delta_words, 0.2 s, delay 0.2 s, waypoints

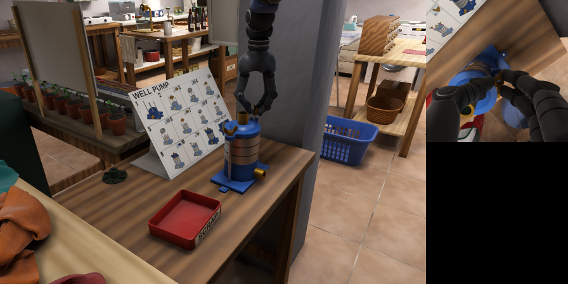R 127 338 889, 0 100 0, 98 0 20, 6, tips 0 -15 177, 15 14 178, -15 14 178. Base. Camera 554, 0 46 89, 100 1 0

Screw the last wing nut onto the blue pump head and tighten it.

R left 1 down 10 cw 1 close 6t500510496i500492497m500494498 B500500500
